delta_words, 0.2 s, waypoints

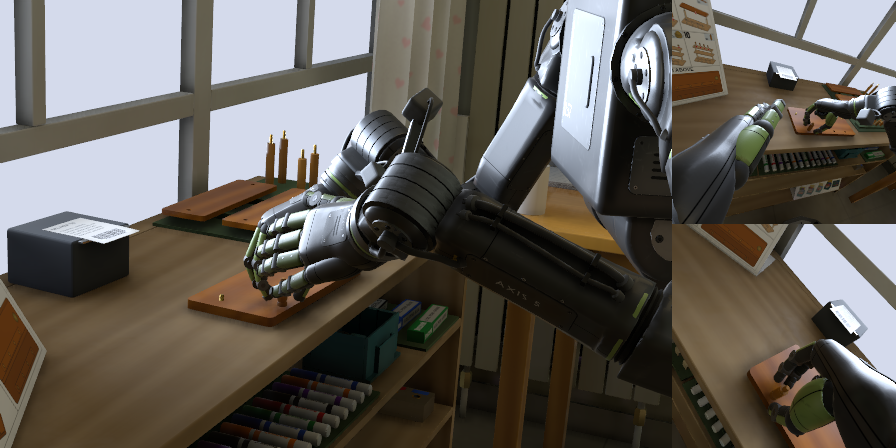R -40 434 1298, -6 100 -5, -100 -6 -7, 24, tips 15 27 125, 24 66 125, 6 66 125, -10 41 62, -21 39 56. L 49 312 1043, 35 57 74, 92 -7 -38, 30, tips 56 -104 75, 26 -144 96, 5 -154 102, -17 -144 97, -39 -121 88. Base. Camera 469, 2 26 97, 100 -6 0

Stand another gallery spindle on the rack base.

R left 1 up 17 away 1 open 1t500499500i500501499m500500500r500500503l500500502 L right 0 tipnear 1 tipright 1 open 1t501501501i500501500m500500500r500500500l500498498 B500500500
